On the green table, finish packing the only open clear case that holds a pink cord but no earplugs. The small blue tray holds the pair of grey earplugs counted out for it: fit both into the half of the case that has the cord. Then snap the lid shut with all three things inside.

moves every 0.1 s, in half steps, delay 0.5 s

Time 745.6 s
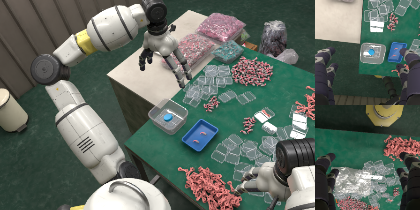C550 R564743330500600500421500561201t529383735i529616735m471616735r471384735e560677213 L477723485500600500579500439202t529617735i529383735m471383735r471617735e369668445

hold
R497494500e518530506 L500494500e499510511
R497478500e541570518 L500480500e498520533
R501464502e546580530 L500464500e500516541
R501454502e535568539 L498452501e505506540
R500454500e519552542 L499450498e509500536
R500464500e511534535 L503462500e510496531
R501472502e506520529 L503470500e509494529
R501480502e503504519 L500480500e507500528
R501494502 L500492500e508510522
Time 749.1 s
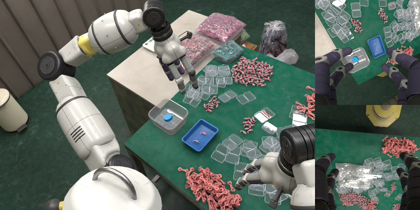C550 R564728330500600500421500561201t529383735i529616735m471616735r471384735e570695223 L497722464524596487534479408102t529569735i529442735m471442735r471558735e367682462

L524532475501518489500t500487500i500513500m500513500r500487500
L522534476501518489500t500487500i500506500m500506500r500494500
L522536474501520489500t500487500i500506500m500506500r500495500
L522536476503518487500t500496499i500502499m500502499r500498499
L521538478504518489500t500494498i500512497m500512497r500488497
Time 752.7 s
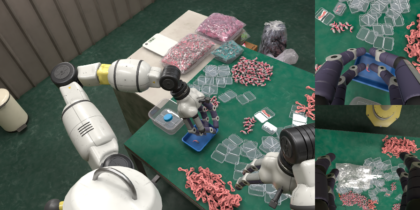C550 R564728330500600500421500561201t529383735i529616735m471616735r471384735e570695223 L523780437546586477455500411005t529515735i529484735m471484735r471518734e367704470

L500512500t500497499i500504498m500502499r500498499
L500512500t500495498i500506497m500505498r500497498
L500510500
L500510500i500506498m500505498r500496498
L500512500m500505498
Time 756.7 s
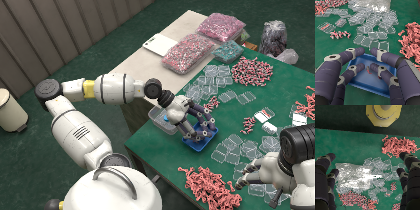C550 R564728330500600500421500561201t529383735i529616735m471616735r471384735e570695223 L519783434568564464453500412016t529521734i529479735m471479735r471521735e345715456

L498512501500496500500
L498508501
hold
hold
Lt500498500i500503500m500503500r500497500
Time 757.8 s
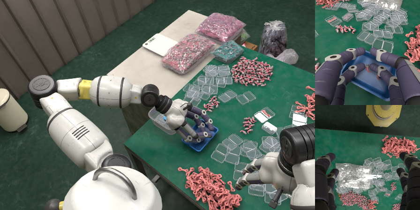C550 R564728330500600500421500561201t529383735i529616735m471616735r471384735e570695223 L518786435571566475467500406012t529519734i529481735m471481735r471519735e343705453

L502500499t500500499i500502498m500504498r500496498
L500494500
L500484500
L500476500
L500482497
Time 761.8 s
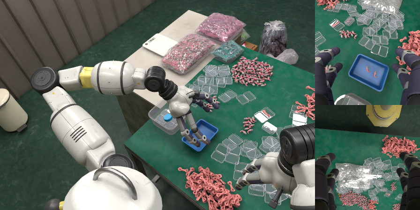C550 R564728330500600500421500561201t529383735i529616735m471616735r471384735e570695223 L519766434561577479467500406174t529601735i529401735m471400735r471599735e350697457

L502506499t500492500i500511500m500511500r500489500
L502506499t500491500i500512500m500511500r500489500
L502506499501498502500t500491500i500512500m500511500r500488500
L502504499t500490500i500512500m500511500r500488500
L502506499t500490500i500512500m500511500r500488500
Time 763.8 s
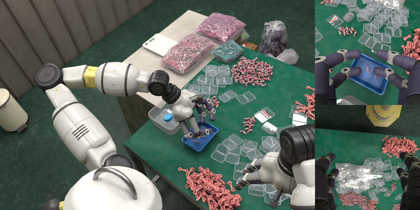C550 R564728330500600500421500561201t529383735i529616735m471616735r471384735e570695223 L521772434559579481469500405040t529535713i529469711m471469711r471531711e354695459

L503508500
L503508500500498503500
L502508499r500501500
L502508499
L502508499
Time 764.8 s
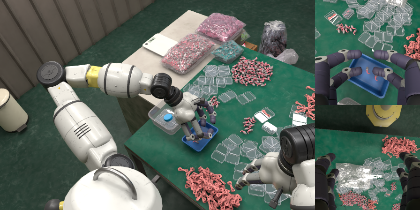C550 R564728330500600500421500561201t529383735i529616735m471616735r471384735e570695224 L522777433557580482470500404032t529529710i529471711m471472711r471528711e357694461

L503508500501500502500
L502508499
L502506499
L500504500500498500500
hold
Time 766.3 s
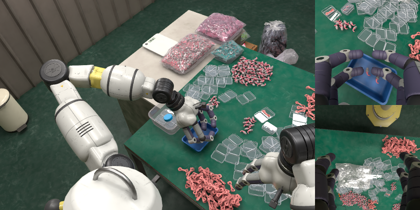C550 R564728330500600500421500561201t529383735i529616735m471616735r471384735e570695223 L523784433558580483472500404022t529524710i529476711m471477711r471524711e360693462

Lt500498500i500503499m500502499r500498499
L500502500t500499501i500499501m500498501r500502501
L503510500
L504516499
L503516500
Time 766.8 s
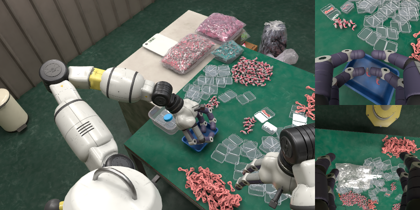C550 R564728330500600500421500561201t529383735i529616735m471616735r471384735e570695223 L523787433559579483472500404015t529522710i529481710m471482710r471518710e359693462

L500512500
L500510500
L500510500
hold
hold
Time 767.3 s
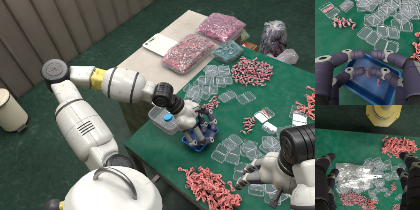C550 R564728330500600500421500561201t529383735i529616735m471616735r471384735e570695223 L524789433559579483472500404014t529520711i529481711m471480710r471520711e361693463

hold
Lt500495500i500505500m500505500r500495500
hold
Lt500495500i500505500m500505500r500495500
Lt500496500i500505500m500501500r500500501
Lt500496500i500505500m500499500r500501500
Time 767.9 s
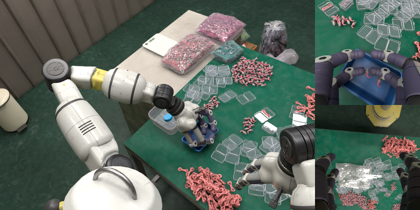C550 R564728330500600500421500561201t529383735i529616735m471616735r471384735e570695224 L524791433559579483473500404014t529520711i529481711m471480710r471520710e362693463

Lt500496500i500505500
L500498500t500500499i500501499m500502499r500498499
L500492500
L500484500t500500499i500501499m500503500r500497500
L500478500
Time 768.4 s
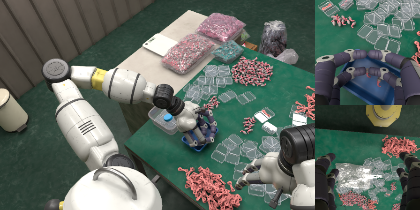C550 R564728330500600500421500561201t529383735i529616735m471616735r471384735e570695223 L524791433559579483472500404000t529513711i529487711m471484711r471516711e362693463

L502480499e492506499
L502490499m500502499r500498499
hold
hold
hold
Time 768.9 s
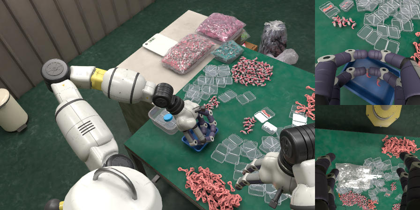C550 R564728330500600500421500561201t529383735i529616735m471616735r471384735e570695223 L523788433559579483473500404000t529513710i529489710m471485711r471516711e361692463

hold
L503480500
L507458502
L512446505
L519444507500502500500
L536448512499508498500
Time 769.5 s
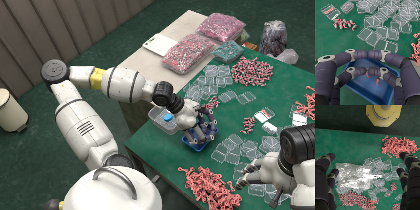C550 R564728330500600500421500561201t529383735i529616735m471616735r471384735e570695223 L524787433559579483472500404000t529513710i529489711m471485711r471516711e360693463

L554456518497514497500
L576476525496520495500
L590494530496524495500
L596504532495526494500
L595506533495526494500
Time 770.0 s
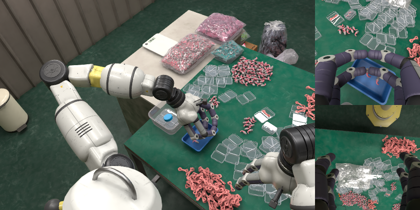C550 R564728330500600500421500561201t529383735i529616735m471616735r471384735e570695224 L526777434559579483472500404000t529513710i529489711m471485711r471516711e360694463

L595506533495526494500
L595506533498524494500
L594508531498522494500
L592506533496522495500
L593508534496524495500
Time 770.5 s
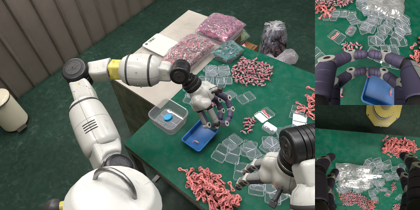C550 R564728330500600500421500561201t529383735i529616735m471616735r471384735e570695224 L546771440557576469454498411000t529513710i529489711m471485711r471515711e381707477

L594508531497524497500
L592508530497522497500
L592510533499520496500e629542489
L585520531500516497500e621532483
L577524527500512497500
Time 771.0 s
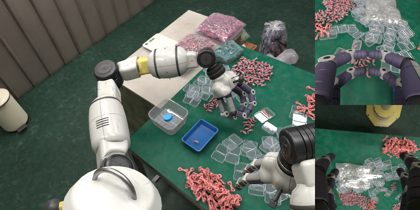C550 R564728330500600500421500561201t529383735i529616735m471616735r471384735e570695224 L573772449548571448430495429000t529513710i529489711m471485711r471515711e419727487

L565534522502508499500
L552536519503502500500
L540538514503498500500
L529534513
L515522508
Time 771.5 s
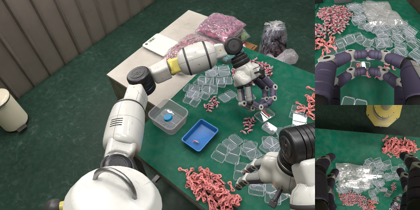C550 R564728330500600500421500561201t529383735i529616735m471616735r471384735e570695224 L596775457537567435416494447000t529513710i529489711m471485711r471515711e456740483

L504508505
hold
hold
hold
hold
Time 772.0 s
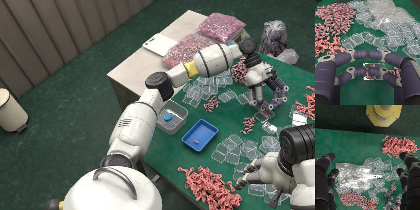C550 R564728330500600500421500561201t529383735i529616735m471616735r471384735e570695224 L607783461534566433413494450000t529513710i529489711m471485711r471515711e468744479

hold
L498510501500502500500
L497520500
L497522500
L498516501
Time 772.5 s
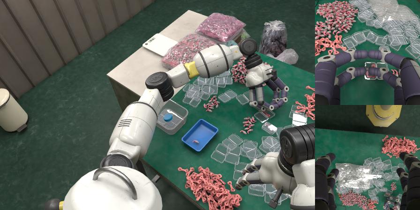C550 R564728330500600500421500561201t529383735i529616735m471616735r471384735e570695223 L608784461535567434414494449000t529513710i529489711m471485711r471515711e468744480

L500506500
hold
hold
hold
L501502502
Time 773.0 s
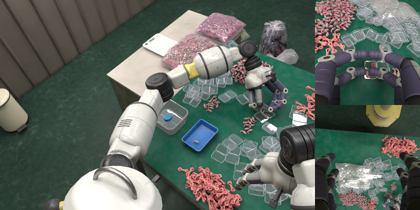C550 R564728330500600500421500561201t529383735i529616735m471616735r471384735e570695223 L607788461534567434414494450000t529513710i529489711m471485711r471515711e467745480

L501500502t500502500i500498500m500500499r500500499
L501498502t500504500i500494500m500498500r500502499
L500494500t500505500i500494500m500497500
L497476497r500502500
L492458496i500498500r500501500
L482446494503502500500
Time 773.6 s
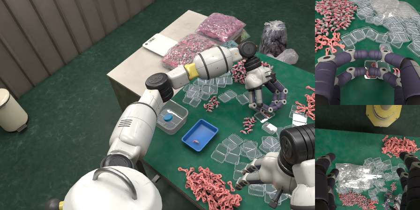C550 R564728330500600500421500561201t529383735i529616735m471616735r471384735e570695223 L607789461534567434414495450000t529513710i529489711m471485711r471516711e467745479

L470442489t500505500i500494500m500495500r500505500
L447454477503506500500t500511500i500489500m500489500r500511500
L425466469503510500500i500490500
L408478462503514500500e424474521
L401488460503516503500
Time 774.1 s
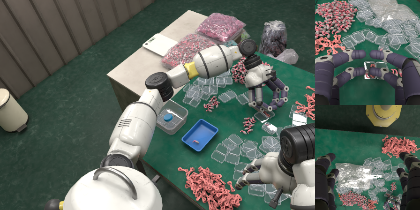C550 R564728330500600500421500561201t529383735i529616735m471616735r471384735e570695224 L607784461534567434414495449009t529518710i529483711m471482711r471518710e467744480

L397494458503516503500
L396494459503516503500
L397494461501516502500
L397494458501518502500
L399494459503518503500
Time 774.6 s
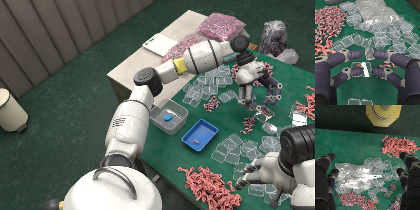C550 R564728330500600500421500561201t529383735i529616735m471616735r471384735e570695223 L588773453530571436411497455031t529529710i529472711m471471711r471528710e447736485

L397496458504518505500
L397494458503516503500
L397494458503516503500
L396496459503516503500
L400498461503516503500
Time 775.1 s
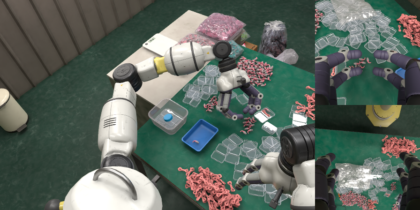C550 R564728330500600500421500561201t529383735i529616735m471616735r471384735e570695223 L562771442523574436406499465032t529529710i529471711m471471711r471529710e427730487

L407508463503514503500
L416518468500512503500
L427528472e446478482
L444534479498506501500e456486485
L458536483e467492488
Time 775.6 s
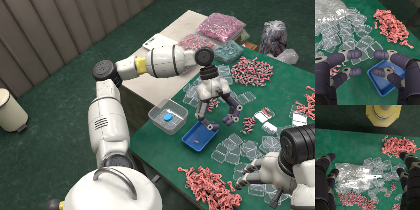C550 R564728330500600500421500561201t529383735i529616735m471616735r471384735e570695223 L534770430515578439403501478032t529529710i529471711m471471711r471529710e405720485

L469532487e477490491
L482520494
L494508499500500503500
hold
L500498500
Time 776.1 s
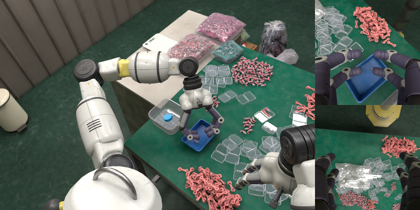C550 R564728330500600500421500561201t529383735i529616735m471616735r471384735e570695223 L512775422510579440401501485032t529529710i529471711m471471711r471529710e386712480

hold
hold
L504506502499490506500t500494500i500505500m500505500r500495500
L507510502499480511500
L508512504499474514500t500495500i500505500m500505500r500495500
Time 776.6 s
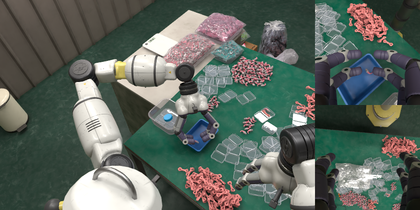C550 R564728330500600500421500561201t529383735i529616735m471616735r471384735e570695223 L508780420509579439401500486032t529529710i529471711m471471711r471529710e383710478

L508512504498472517500t500497500i500504500m500505500r500496500
L508512504497470515500t500502500i500501500m500501500r500499500
L507514505496472514500t500500499i500503498m500503498r500497498
L505514506496472514500t500498500i500501500m500501500r500499500
L505512506496472514500t500498499i500503499m500503499r500497499
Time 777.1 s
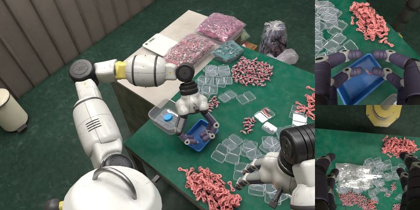C550 R564728330500600500421500561201t529383735i529616735m471616735r471384735e570695223 L509781420510579439402496479024t529524710i529475711m471475711r471525711e383710478

L505512506495474512500t500497499i500506498m500506498r500494498
L505514506493476511500t500499500i500501500m500501500r500499500
L504516505495484507500t500500501i500498501m500498501r500502501
L501514502498492501500r500503502
L500514500i500498501
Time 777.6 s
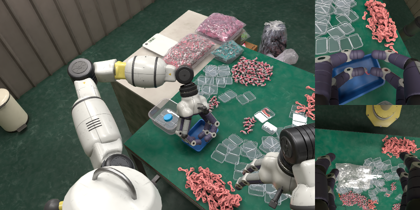C550 R564728330500600500421500561201t529383735i529616735m471616735r471384735e570695223 L511785421514579440414480454018t529522710i529479710m471479710r471521710e382707477

L500514500
L505510506502500499500
L510506512502500496500
L514506514501500494500m500497501
L514506517499500493500
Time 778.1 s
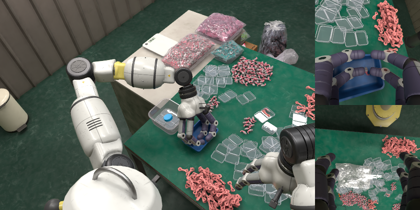C550 R564728330500600500421500561201t529383735i529616735m471616735r471384735e570695223 L512788423518577439425470441015t529521710i529480710m471480710r471520710e381705476

L514506517498502494500m500495501r500501500
L514506517498502494500
L514506517499500493500m500493502
L512502514500498490500t500505500i500495500m500486503r500506501
L506492508503492485500m500484503r500507501
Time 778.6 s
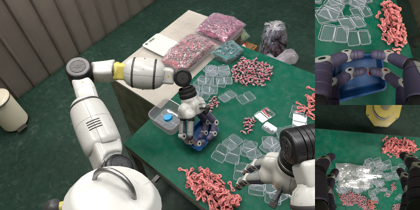C550 R564728329500600500421500561201t529383735i529616735m471616735r471384735e570695223 L514790424521578441425474439015t529521710i529479710m471482710r471521710e380705476

L501484504508486478500m500484503r500507501
L494478499509484477500m500489502r500506501
L495478497509486480500m500498500r500501500
L497486500505492488500m500505499r500498500
L498494501501498494500m500507499
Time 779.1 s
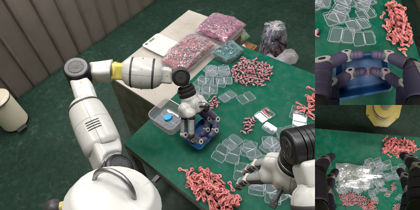C550 R564728329500600500421500561201t529383735i529616735m471616735r471384735e570695223 L517789427527579445425481437018t529522710i529478710m471482709r471521710e378704475

hold
hold
L499502496501512502500t500496500i500505500m500505500r500495500
L499506496501526502500m500505500
L499508496503532503500i500505500m500505500r500495500
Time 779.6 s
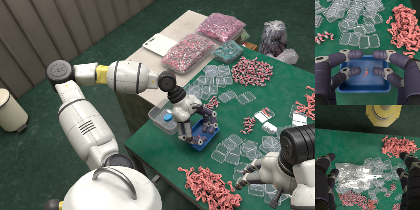C550 R564728329500600500421500561201t529383735i529616735m471616735r471384735e570695223 L518785428546577456431500427026t529526710i529475710m471469711r471528711e363697466

L499508496503532503500t500501500i500500501m500501500r500499500
L499506496503532503500t500499499i500502499m500503498r500497498
L497506497503528503500t500497500i500501500m500501500r500499500
L499506498501516502500t500499500i500503499m500503499r500497499
L500502500501506502500t500499501i500500501m500500501r500500501
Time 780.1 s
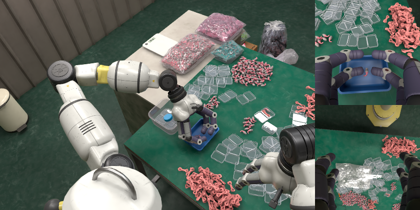C550 R564728330500600500421500561201t529383735i529616735m471616735r471384735e570695223 L517785428542577453425501434019t529523710i529478710m471477711r471523711e365700468

hold
Lt500499500i500499500
L500502497
L500508497
L500516497
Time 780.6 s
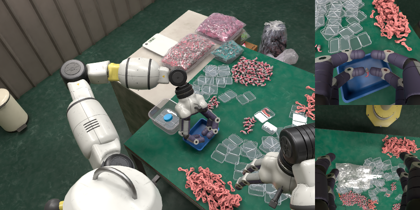C550 R564728330500600500421500561201t529383735i529616735m471616735r471384735e570695223 L516787426528579445411500455014t529520710i529481710m471480710r471519710e375706474

L502518499
L500514500
L500510500
L500508500
L500506500
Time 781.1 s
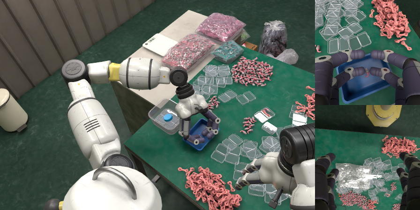C550 R564728330500600500421500561201t529383735i529616735m471616735r471384735e570695223 L516788426527579445411500455014t529520710i529480710m471480711r471519711e376706474

hold
Lt500495500i500505500m500505500r500495500
hold
Lt500496500i500505500m500505500r500495500
Lt500496500i500505500m500501500r500501500
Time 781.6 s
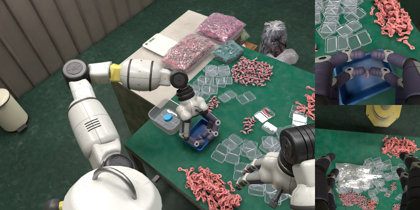C550 R564728330500600500421500561201t529383735i529616735m471616735r471384735e570695223 L516791426528579445411500455014t529520710i529480710m471480711r471519711e376706475

Li500505500m500499500r500501500
Lt500496500i500505500
Lt500496500
L500496500t500501499i500500499m500502499r500498499
L500488500
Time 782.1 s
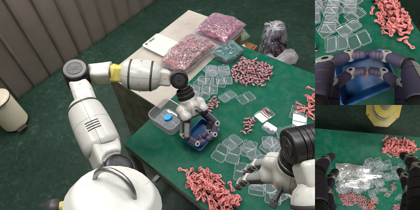C550 R564728330500600500421500561201t529383735i529616735m471616735r471384735e570695223 L516791426528579445411500455003t529515710i529486710m471484711r471515711e376706475

L500480500t500500499i500502499m500504499r500497499
L500478500
L500484500
hold
hold
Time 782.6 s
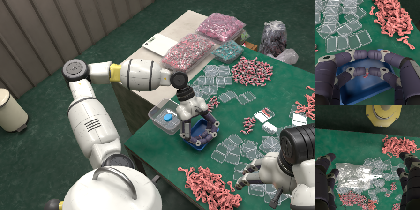C550 R564728330500600500421500561201t529383735i529616735m471616735r471384735e570695223 L516791426528579445411500455000t529512710i529489711m471484710r471516710e376706475

hold
L503480500
L508458501
L514446504e508514506
L522444508500498500500e515514508
